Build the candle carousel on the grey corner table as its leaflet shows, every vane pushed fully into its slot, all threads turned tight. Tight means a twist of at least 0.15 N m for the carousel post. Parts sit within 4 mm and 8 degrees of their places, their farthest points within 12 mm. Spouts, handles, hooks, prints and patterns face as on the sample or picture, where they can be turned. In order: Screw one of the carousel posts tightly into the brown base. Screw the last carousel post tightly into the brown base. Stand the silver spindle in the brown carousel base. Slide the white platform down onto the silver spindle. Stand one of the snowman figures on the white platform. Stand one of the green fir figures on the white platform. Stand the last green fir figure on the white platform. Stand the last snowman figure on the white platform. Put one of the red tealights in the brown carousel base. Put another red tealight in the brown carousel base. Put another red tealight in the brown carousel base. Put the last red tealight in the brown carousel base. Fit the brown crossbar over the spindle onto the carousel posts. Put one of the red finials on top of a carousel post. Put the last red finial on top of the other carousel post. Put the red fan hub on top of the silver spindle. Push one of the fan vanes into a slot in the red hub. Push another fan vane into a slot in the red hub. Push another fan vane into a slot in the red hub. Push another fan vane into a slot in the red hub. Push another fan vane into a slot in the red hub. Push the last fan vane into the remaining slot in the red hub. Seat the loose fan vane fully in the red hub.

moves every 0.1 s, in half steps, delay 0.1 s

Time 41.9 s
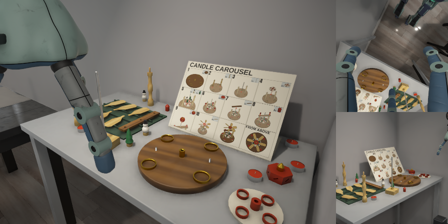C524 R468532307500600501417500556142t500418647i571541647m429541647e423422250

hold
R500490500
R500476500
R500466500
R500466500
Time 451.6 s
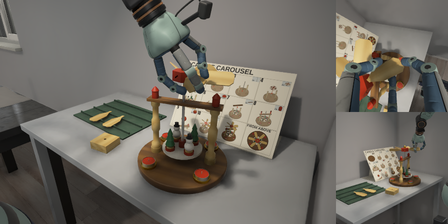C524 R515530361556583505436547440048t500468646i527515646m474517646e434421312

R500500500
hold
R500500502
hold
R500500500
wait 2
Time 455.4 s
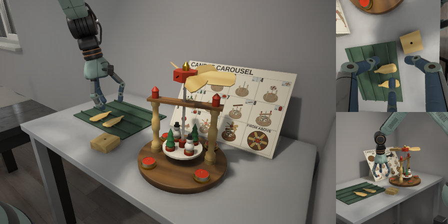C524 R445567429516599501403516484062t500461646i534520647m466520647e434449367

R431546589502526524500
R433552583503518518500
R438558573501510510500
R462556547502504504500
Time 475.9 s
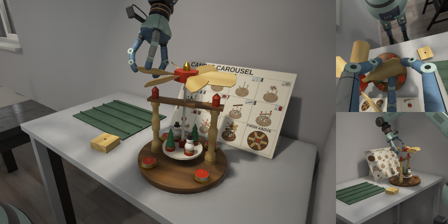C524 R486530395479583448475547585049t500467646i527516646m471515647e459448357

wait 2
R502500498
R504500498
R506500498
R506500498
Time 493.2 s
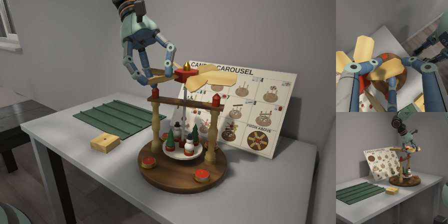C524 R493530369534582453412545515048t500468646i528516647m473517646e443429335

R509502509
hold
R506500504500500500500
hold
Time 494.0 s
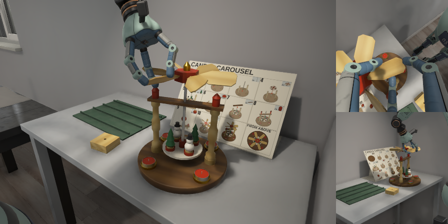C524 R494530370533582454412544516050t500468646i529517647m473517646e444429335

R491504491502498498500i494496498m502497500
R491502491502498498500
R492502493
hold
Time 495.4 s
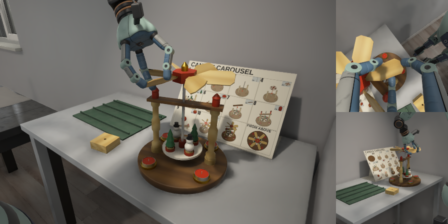C524 R492531367536582456412545513048t500468647i526515646m472516647e442427332

hold
Rt500501500i499499500m502499500
Rt500499500i501500500m500500501
Rt500498500i502501500m498501500
Rt500496500i504502500m496502500
hold
Ri503502500
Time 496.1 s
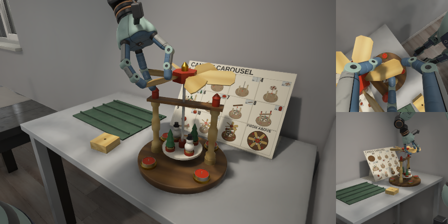C524 R492531367536582456412545513053t500465647i528516646m469518647e442427332

Ri502501500m499500499
Ri502501500
R496498498
R488496493
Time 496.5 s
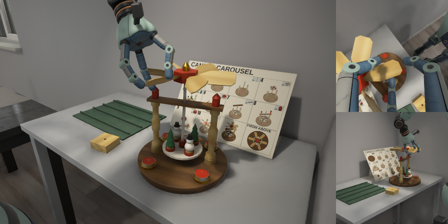C524 R492531367536582456412545513057t500463647i531518646m468518646e442427331

R482484499502500502500
R477462510508500507500
R485436513519500516500
R498412502536502531500
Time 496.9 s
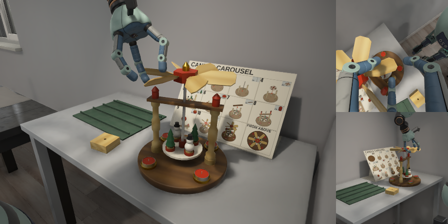C524 R488523369531587462409539515058t500463647i531518646m468518646e438424324

R505408492541500535500
R507428492534500527500
R502458498521500516500
hold
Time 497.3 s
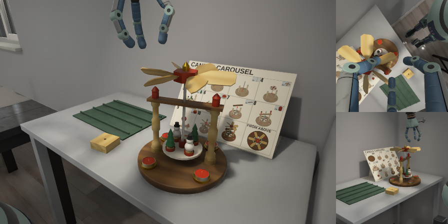C524 R488508368512598486404515522058t500463647i532518646m467518646e432421310

R500498502502500502500
hold
hold
hold
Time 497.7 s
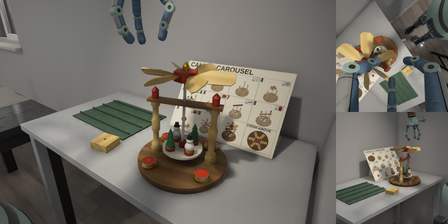C524 R488507368511598487404514522058t500463647i532518646m467518646e432421310

hold
hold
hold
hold
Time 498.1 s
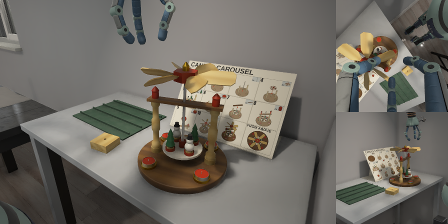C524 R488507368511598487404514522058t500463647i532518646m467518646e432421310

hold
hold
hold
hold
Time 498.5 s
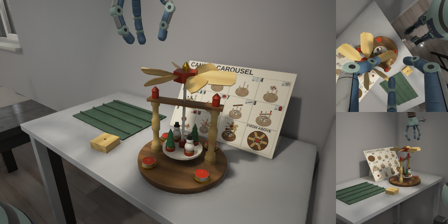C524 R488507368511598487404514522058t500463647i532518646m467518646e432421310

done
